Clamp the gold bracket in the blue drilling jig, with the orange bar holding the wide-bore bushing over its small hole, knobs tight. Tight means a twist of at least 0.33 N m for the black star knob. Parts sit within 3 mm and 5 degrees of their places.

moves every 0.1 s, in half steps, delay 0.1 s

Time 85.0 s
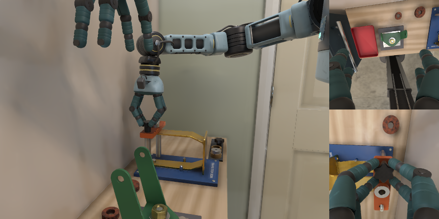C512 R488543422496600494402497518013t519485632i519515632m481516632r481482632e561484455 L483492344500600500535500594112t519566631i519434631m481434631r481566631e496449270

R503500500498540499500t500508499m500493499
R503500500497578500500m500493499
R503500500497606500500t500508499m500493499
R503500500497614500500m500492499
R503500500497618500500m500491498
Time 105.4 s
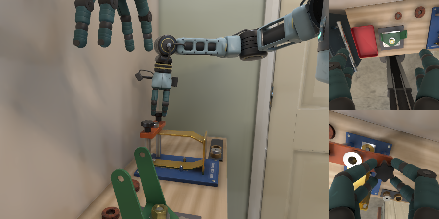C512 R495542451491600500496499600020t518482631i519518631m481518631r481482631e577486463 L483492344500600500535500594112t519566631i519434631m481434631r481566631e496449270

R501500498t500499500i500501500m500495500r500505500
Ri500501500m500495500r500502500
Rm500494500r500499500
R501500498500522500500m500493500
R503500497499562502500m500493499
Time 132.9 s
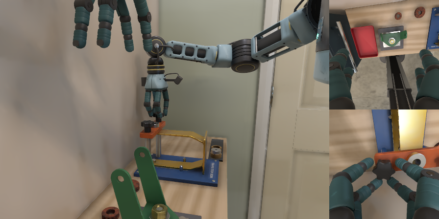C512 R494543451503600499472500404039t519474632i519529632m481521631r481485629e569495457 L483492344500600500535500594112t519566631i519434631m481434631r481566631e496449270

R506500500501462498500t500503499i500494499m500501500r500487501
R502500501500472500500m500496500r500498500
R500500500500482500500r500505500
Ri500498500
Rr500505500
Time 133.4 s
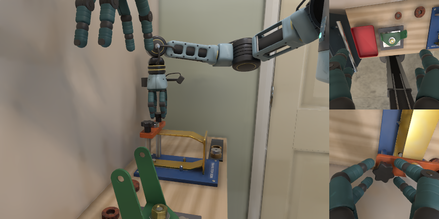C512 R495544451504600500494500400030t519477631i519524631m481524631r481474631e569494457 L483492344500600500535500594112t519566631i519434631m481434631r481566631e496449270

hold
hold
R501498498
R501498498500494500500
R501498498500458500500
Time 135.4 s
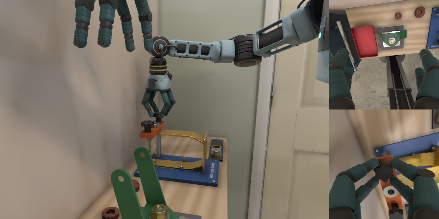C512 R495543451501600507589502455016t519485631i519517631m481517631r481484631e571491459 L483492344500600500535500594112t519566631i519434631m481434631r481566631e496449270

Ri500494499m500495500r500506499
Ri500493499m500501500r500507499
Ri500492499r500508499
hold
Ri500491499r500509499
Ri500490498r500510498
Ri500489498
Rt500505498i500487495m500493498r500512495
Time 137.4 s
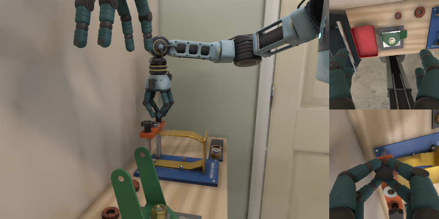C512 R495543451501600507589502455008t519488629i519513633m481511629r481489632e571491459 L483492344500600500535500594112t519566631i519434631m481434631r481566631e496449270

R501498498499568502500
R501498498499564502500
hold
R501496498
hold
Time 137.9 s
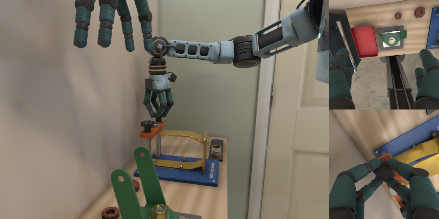C512 R495543451502600505576502435009t519487630i519512632m481511630r481490632e570491458 L483492345500600500535501594112t519566631i519434631m481434631r481566631e496449270

hold
R501496498503508500500t499512495i500475487m500482491r500523487
R501496498503496500500t500504499i500491497m500494498r500508497
R501496498503486500500t500499500i500501500m500501500r500499500
R501496498503482500500t500497500i500503500m500503500r500497500
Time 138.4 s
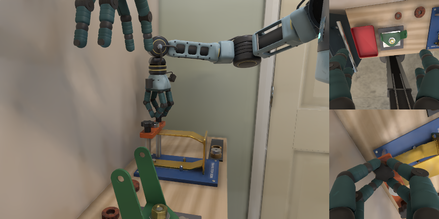C512 R495543451502600506579502439010t519487630i519513633m481512630r481489632e570491459 L483492344500600500535500594112t519566631i519434631m481434631r481566631e496449270

R501498498500486500500t500495500i500505499m500505500r500496499
R501496498500492500500t499489500i500512498m500510500r500486498
R503488497t499490501i500512498m500511501r500486498
R503478497t499497501i500510498m500508501r500488498
R501468493i500502499m500502501r500497500
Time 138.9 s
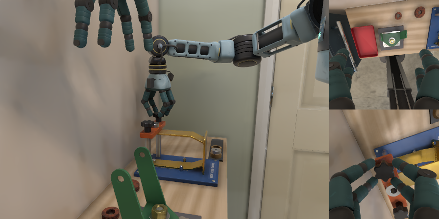C512 R495542451501600506585502447033t519476630i519524631m481523630r481476631e570490459 L483492344500600500535500593112t519566631i519434631m481434631r481566631e496449270

R499462486500500500500i500498500m500499500r500502500
R494464465500496500500i500496500m500498500
R488470441500492500500
R482482412500486500500
R476494391500484500500
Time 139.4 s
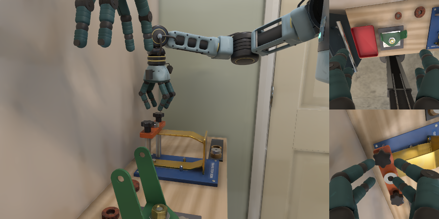C512 R493535444501600506586502449029t518478631i519523631m481523631r481476631e566489457 L483492344500600500535501594112t519566631i519434631m481434631r481566631e496449270

R476508391500486500500
R478520401500490500500
R486528429
R493532454500498500500
R497530479
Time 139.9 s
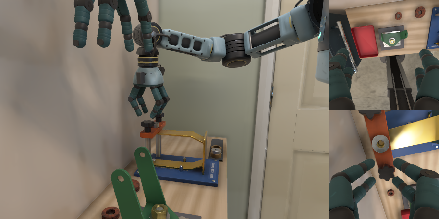C512 R488538423501600507590502457029t518478631i519523631m481522631r481477630e558492450 L483492344500600500535500594112t519566631i519434631m481434631r481566631e496449270

R502528491
R503518497
hold
hold
hold
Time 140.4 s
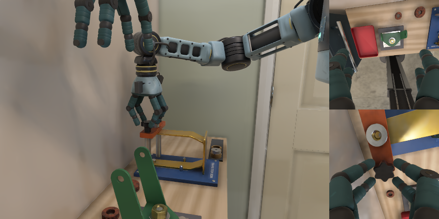C512 R488543421501600507590502457029t518478631i519523631m481522631r481477630e558494449 L483492344500600500535500594112t519566631i519434631m481434631r481566631e496449270

R503500500500490500500
R504500501500480500500t500504500i500496500m500496500r500504500
R504500501502482501500
Rt500504500i500496500m500496500
Rt500504500i500496500m500496500r500504500
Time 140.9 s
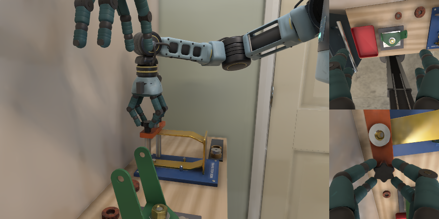C512 R488543421500600507594503465022t518481631i519519631m481519631r481480630e558493449 L483492344500600500535500594112t519566631i519434631m481434631r481566631e496449270

Rt500504500i500496500m500496500
Rt500505500i500496500m500496500r500504500
Rt500505500i500496500m500495500
Rt500505500i500501501m500495500r500501501
Rt500506500m500495500r500498501
Rt500507499i500501500m500494499
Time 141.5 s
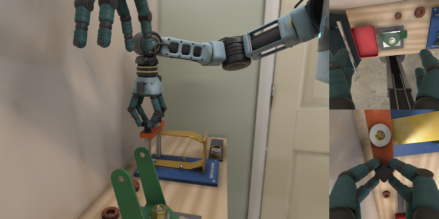C512 R488543422500600507594503465014t519487632i519517631m481515632r481482631e558493449 L483492344500600500535500594112t519566631i519434631m481434631r481566631e496449270

Rt500508499m500493499r500499500
Rt500508499m500492499
Rt500508499
Rm500491499
Rt499507498m500490498
Rt499510496i500494498m500489496r500506498
Rt499517492i500483493m500479489r500518493
Rt499523487i500474487m500469482r500527487
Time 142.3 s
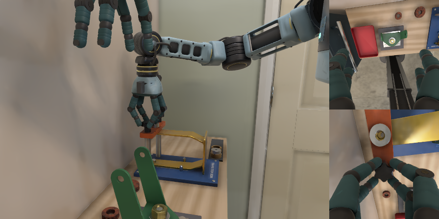C512 R488543422500600507594503465009t520489633i519515631m481513633r481484631e558493449 L483492344500600500535500594112t519566631i519434631m481434631r481566631e496449270

Rt499525486i500474486m500467480r500526486
Rt498523487
Ri500476487r500524487
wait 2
R500498500500536500500
R500498500497572500500
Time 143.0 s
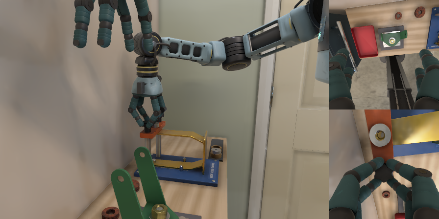C512 R488543422500600507592503461003t521492632i519511629m481512632r481488629e558494449 L483492344500600500535500594112t519566631i519434631m481434631r481566631e496449270

R502498501497598500500
R503498500499606502500
R503498500499608502500r500522488
R503498500499608502500
R503498500497610500500
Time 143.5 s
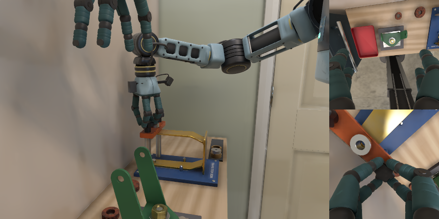C512 R488543422503600503541502409003t521492632i519511629m481512632r481489629e557496447 L483492344500600500535500594112t519566631i519434631m481434631r481566631e496449270

R503498500497606500500
R503498500498578499500
Rr500520489
hold
hold
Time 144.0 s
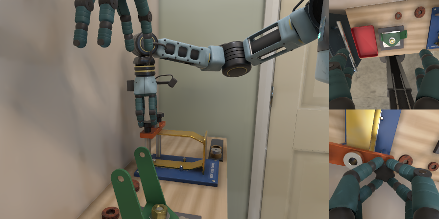C512 R488543422504600500499500400004t521491632i519511629m481512632r481490629e558498446 L483492344500600500535500594112t519566631i519434631m481434631r481566631e496449270

R503498500500516500500
hold
hold
R503498500500534497500
R503498500498548499500
R503498500500546500500
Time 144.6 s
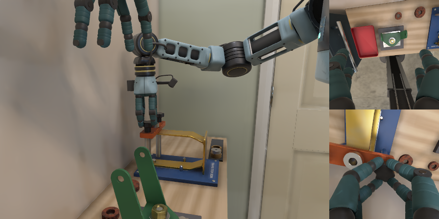C512 R488543422504600500494500400004t521491632i519511629m481512632r481490629e558498446 L483492344500600500535500594112t519566631i519434631m481434631r481566631e496449270

hold
hold
hold
R503498500498530499500
R503498500498540499500
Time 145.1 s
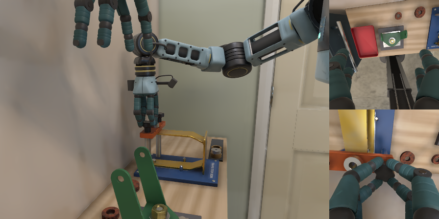C512 R488543422503600500484500401004t521491632i519511629m481512632r481490629e558499446 L483492344500600500535500594112t519566631i519434631m481434631r481566631e496449270

R503498500498540499500
hold
hold
hold
R501498498501524498500t498518491i500482491m500475487r500515493
R501498498501512498500t499506498i500494498m500491497r500505498
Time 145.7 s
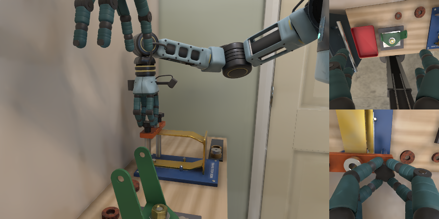C512 R488543422503600499481500402004t521491632i519511630m481512632r481490629e558499446 L483492344500600500535500594112t519566631i519434631m481434631r481566631e496449270

R501498498501502498500t500499500i500501500m500501500r500499500
R503498500500494497500t500497500i500503500m500503500r500497500
R503498500500496497500t500495500i500505500m500505500r500495500
R503496500500500500500t498485499i500515501m500511499r500485501
R503488500i500518501m500511498r500481501
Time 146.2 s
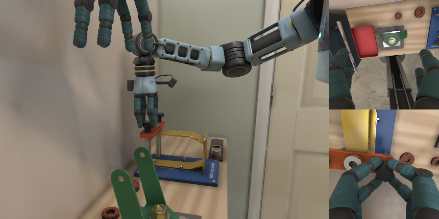C512 R488543422505600500489500401012t521486632i519515630m481517633r481486629e558498446 L483492344500600500535500593112t519566631i519434631m481434631r481566631e496449270

R504480498t498493499i500517500m500506498r500482501
R504466498500500500500i500505500m500501499r500495500
R507454498500496500500t499501500i500495501m500498500r500505501e495472512
R517436502499490502500t500501500i500492501r500508501e503454527
R530424505500484503500e514442539
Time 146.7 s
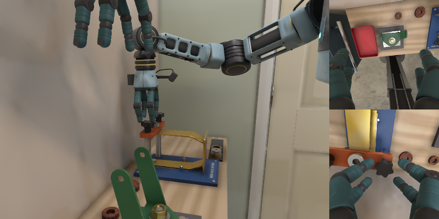C512 R488537422504600500489500401035t519477631i519527631m481524631r481473631e558494449 L483492344500600500535500594112t519566631i519434631m481434631r481566631e496449270

R544416507499478504500r500503500e524436545
R550414507499474504500e530432545
R549422508500476503500e528434538
R542436507499480502500e523442528
R530454505500486500500e520460520
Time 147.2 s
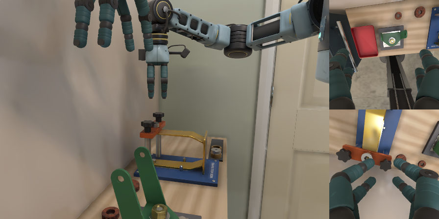C512 R497519423500600501506501400030t519477631i519523631m481523631r481477631e564480458 L483492344500600500535500594112t519566631i519434631m481434631r481566631e496449270

R521468503e514474512
R511482502500496500500e506486505
Re503492503
hold
hold
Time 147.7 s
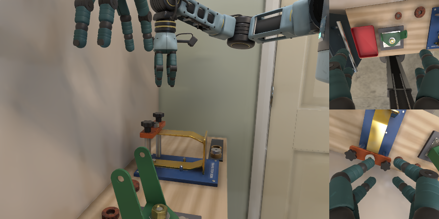C512 R500514424500600500511500401030t519477631i519523631m481523631r481477631e566476460 L483492344500600500535500594112t519566631i519434631m481434631r481566631e496449270

hold
hold
hold
hold
hold
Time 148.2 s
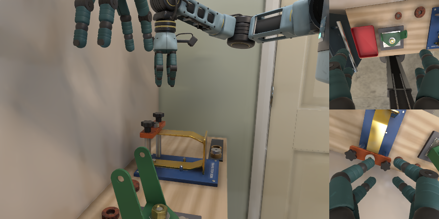C512 R500514424500600500511500401030t519477631i519523631m481523631r481477631e566476460 L483492344500600500535500594112t519566631i519434631m481434631r481566631e496449270

hold
hold
hold
hold
hold
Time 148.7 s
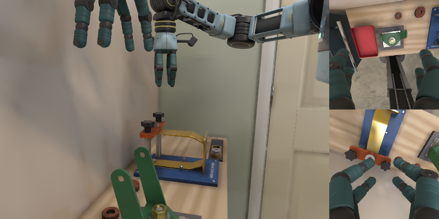C512 R500514424500600500511500401030t519477631i519523631m481523631r481477631e566476460 L483492344500600500535500594112t519566631i519434631m481434631r481566631e496449270

done
